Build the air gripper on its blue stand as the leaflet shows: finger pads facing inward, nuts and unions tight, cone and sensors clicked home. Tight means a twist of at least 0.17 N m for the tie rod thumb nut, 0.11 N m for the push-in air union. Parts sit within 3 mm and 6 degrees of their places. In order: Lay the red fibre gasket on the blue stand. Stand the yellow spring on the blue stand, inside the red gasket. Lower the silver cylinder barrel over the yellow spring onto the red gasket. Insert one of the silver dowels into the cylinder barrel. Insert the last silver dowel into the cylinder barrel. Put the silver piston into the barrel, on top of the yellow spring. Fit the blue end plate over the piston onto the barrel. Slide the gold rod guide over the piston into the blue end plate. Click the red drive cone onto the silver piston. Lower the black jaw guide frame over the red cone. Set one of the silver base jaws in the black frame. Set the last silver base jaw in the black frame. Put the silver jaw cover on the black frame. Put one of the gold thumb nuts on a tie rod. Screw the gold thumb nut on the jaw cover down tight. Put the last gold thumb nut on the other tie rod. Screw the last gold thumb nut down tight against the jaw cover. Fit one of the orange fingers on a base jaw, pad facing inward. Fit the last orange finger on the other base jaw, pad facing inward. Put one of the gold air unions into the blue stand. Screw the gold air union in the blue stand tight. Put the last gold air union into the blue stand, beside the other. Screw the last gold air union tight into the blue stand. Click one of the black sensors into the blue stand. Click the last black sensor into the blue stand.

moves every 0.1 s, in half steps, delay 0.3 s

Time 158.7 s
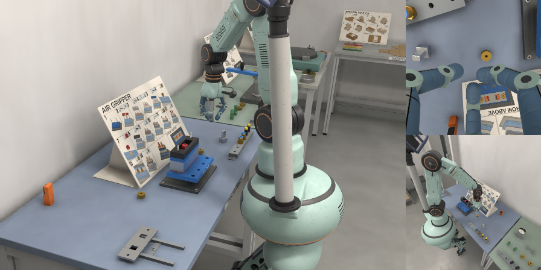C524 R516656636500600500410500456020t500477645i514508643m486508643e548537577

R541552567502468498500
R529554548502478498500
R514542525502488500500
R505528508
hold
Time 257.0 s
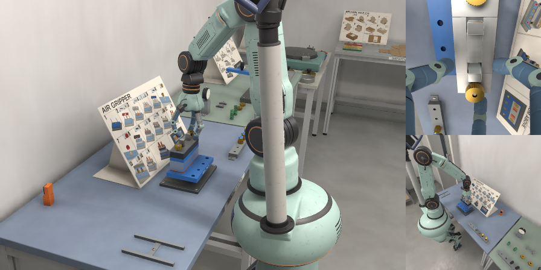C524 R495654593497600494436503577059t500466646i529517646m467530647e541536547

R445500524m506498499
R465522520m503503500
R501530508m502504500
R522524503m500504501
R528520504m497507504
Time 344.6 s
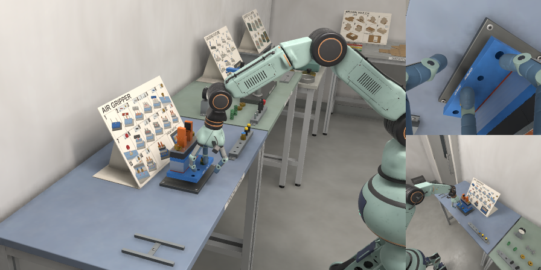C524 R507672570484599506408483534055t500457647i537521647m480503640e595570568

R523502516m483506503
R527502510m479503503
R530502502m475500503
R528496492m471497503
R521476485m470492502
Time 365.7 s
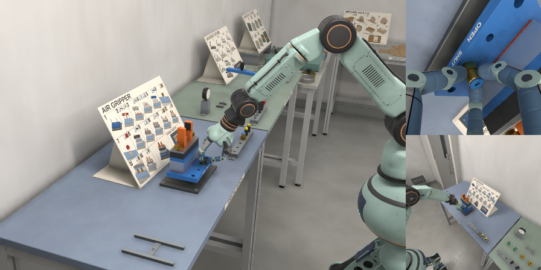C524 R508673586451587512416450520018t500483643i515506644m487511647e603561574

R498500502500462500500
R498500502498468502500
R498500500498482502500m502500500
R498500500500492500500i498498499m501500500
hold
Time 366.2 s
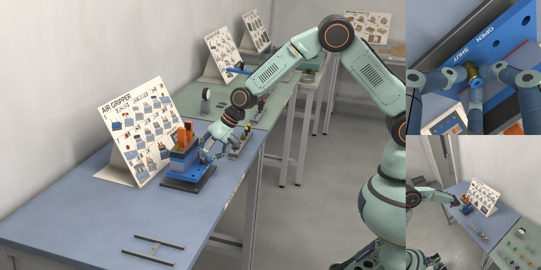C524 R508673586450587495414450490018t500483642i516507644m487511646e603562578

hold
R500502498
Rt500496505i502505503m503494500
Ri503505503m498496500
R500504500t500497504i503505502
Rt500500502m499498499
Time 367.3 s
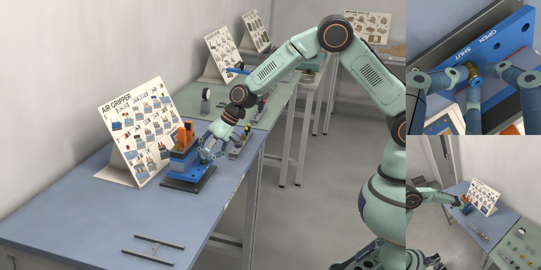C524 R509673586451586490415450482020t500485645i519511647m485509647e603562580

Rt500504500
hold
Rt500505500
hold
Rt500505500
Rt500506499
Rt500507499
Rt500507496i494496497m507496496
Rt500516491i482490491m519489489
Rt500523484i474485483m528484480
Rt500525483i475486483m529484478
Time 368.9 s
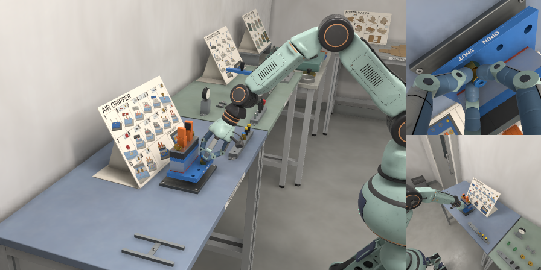C524 R510673586451587491414451484009t500491646i514505644m487505645e604562580

R485502491498534502500
R485502491498532502500
R485502491500526504500
R483502491500516504500
R484500493498512504500
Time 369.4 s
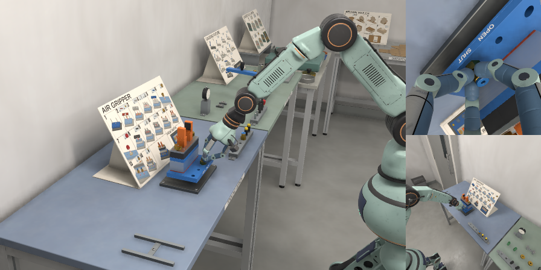C524 R510673586451587506413451510006t500492645i516500643m491503644e604561576

R484502493498512504500
R484502493500512504500
R484500493500512504500
R482500493500520504500
R482500493500528504500
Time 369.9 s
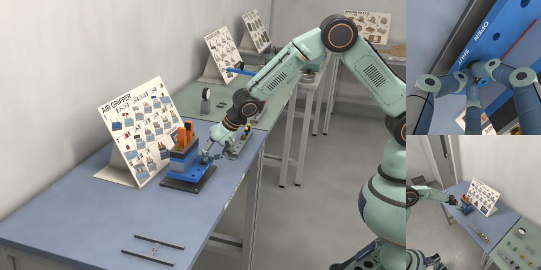C524 R510673586453587514416451524005t500494645i514498642m491505644e603561573

R482500493500532504500
R480500495500534504500t500520487i481499489m523489483
R480500495500534504500
R480500495500534504500
R480500495500534504500
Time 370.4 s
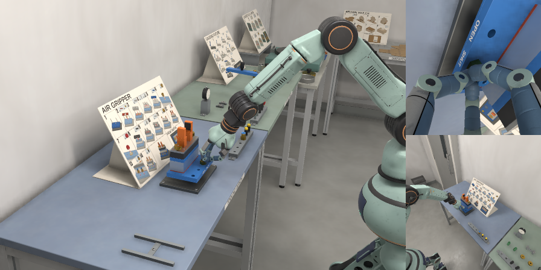C524 R510673586457587525424450542000t500495644i510496640m493503643e602562570

R478500495500534504500
R478500497500532504500m521488483
R478500497500530504500
R478500499500520504500
hold
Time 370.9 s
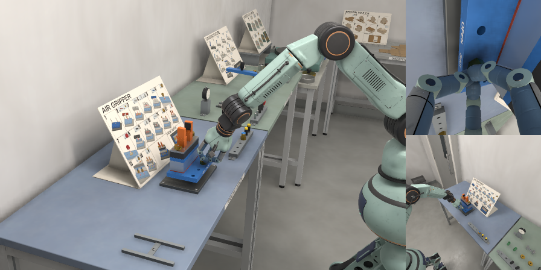C524 R511673585467587537441450564000t500495644i510495639m494504643e598565566

hold
R496504500500500500500t500495502i502511507m493504504
hold
Ri500510506
Ri499509505
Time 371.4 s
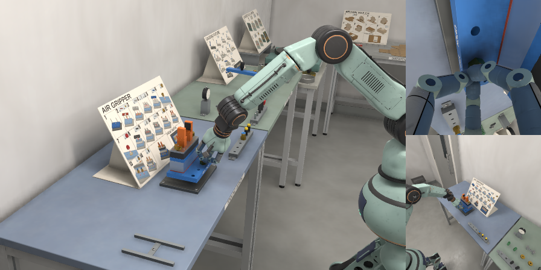C524 R511673585472587541449450570000t500495645i510495640m495503642e596568565

Ri498509505
Ri497509504m499501501
R496504506i496508504
hold
R500502500500500500500
Ri495509503
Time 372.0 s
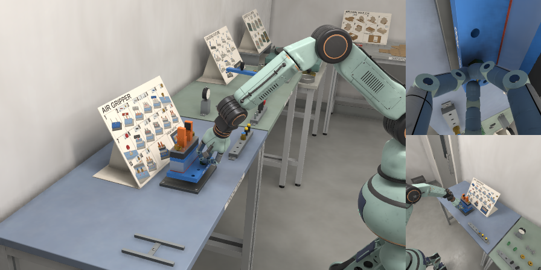C524 R510673584472587541449450570007t500490646i510495643m489506646e597567565

Rt500505497i492506498m508496496
Rt500514491i482500489m519489488
R500500500t500522485i473495479m527484479
R500498500i472494479m524487481
Ri473494480m521489482
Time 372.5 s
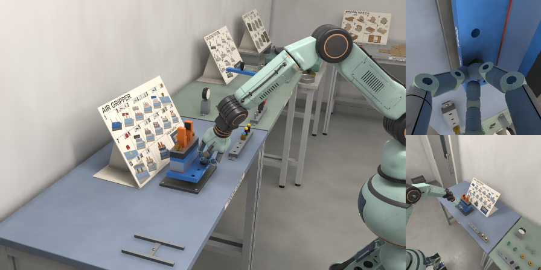C524 R511673584471587541449450570006t500489647i509496645m490506646e597567565

Ri474495481
Rt500518487i476494481m520490483
Rt500512490i482498487m514493488
Rt500497497i497507498m500502498
Rt500484502i512516504m486510504
Rt500482503i516518506m484511505
Rt500488503i515514506
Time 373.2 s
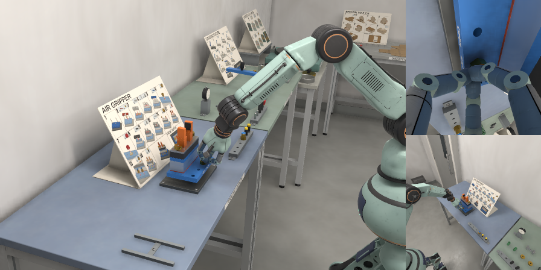C524 R511673584472587541449450570000t500492644i508497642m496502642e597567565

Ri511513506m494503502
Rt500501501i504508503
Ri498501500
Rt500502500i497498499
R500500500i497497499m500499500
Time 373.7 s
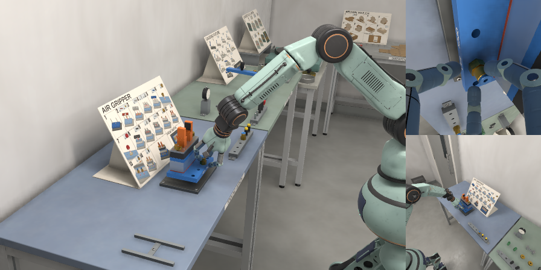C524 R510673584472587541449450570033t500475646i523512647m481512647e597567564

hold
R492490505500500502500t500501500i497498499
R483478509500500504500i497498499
R486464507t500501500m501500500
R494454502t500499500i500499500m499500500
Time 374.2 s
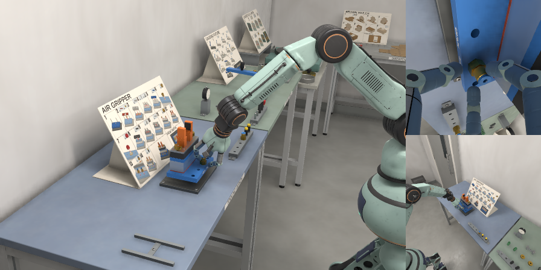C524 R510673584472587541449450570031t500477647i522513647m481512647e597567564

R500456504500498498500t500499500i501500500
R507468512500496496500m499500500
R518480535497488492500
R532488560497478488500
R541496579495470484500
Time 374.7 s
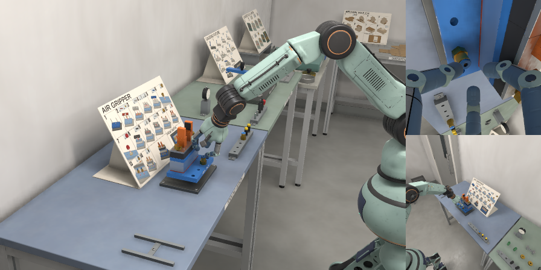C524 R508663585470586541449450570030t500477647i519511646m480511647e600564565

R546502587495466484500
R548508591493464484500
R548512593493462484500
R546512591495462484500
R548514591495460484500
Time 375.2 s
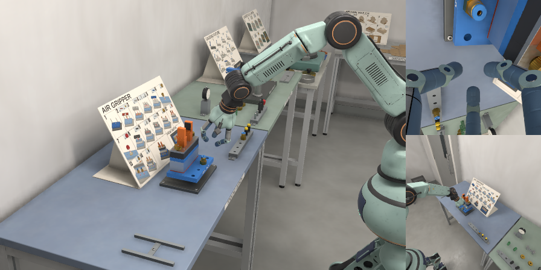C524 R517661601472591532430458558030t500477647i520511646m480511647e607558574

R548514591493460486500
R548512591493460488500
R548514591493460490500
R548514593493460492500
R548520591491460493500
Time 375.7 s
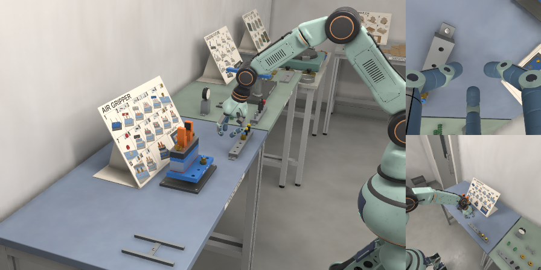C524 R530665626476596517409472531030t500477647i520511646m480511647e612557587

R546522587492462495500
R539528574494468496500
R530530556496474496500
R516528533498484498500
R505520512
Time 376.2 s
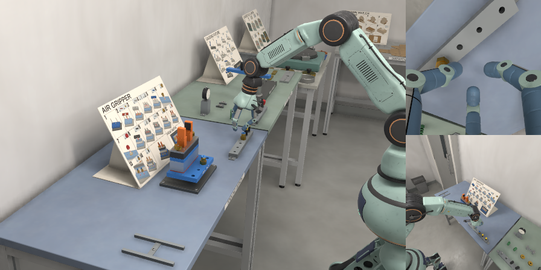C524 R543669650480598502402480497030t500477647i520511646m480511647e613563603

R500510500
hold
hold
R506504500502498498500
R510508497502496496500
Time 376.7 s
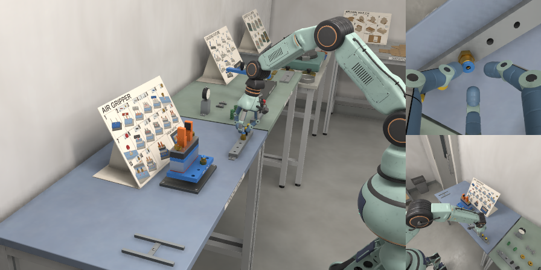C524 R547675658481598497403481486030t500477647i520511646m480511647e612568610

R510516497
R506524498500498498500
R502524500
R500518500
R500510500
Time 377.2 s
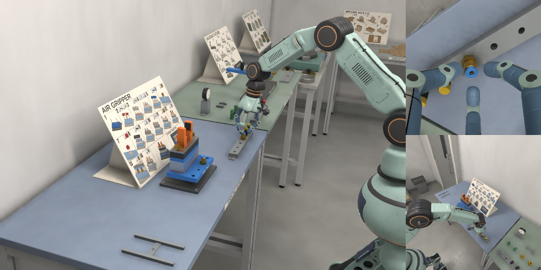C524 R549677658483598498403483484030t500477647i520511646m480511647e612568610

hold
hold
Rt500505500i496498500m505497500
hold
Rt500505500i496498500m505497500
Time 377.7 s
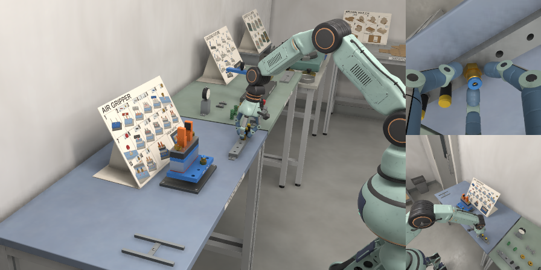C524 R549681658483599497403483483030t500477647i520511646m480511647e611570611

Rt500505500i496498500m505497500
Rt500505500i496498500m505497500
Rt500505500i496498500m505497500
Rt500500499i496497500m501500499
Rt500505497i493496496m508495495
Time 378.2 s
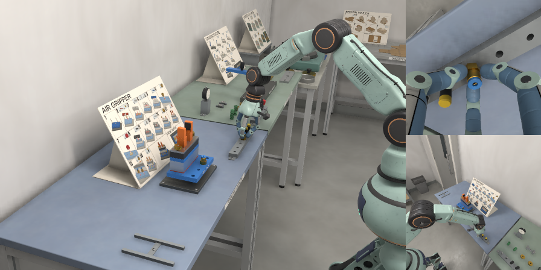C524 R549681658483599497403483483017t500484647i515509647m486508647e611570611

Rt500511494i487492491m516491490
Ri487493492
Ri488494493
Rm514492492
hold
hold
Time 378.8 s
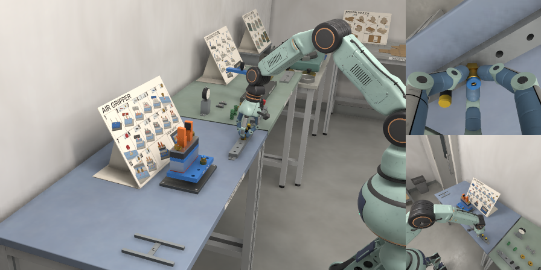C524 R549681658483599497403483483012t500486646i512507646m488507646e611570611

R500488500
R500476500
R496470494
R491470485500502500500
R477468461500508500500t500512495i487493493m516491491
R464466436500512498500t500513493i485492491m518490489
